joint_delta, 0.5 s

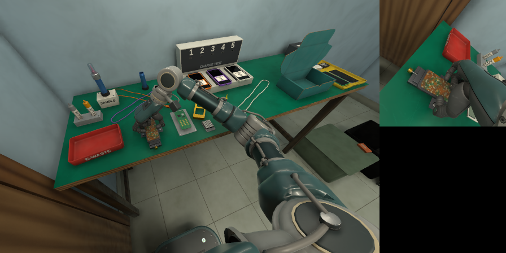R joints 57 31 -47 98 86 -86 -36, 506 -11 17, -1 1 -100, -1 100 1, 23, tips 16 20 107, 17 72 108, 7 43 70, -9 41 62, -21 40 56. Torso joints 536. Camera 126 -30 454, 60 -23 -76, -35 -94 0

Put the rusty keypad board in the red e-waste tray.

R507498503500504494506485t500503499i501495498m500500500r499500498l500500500
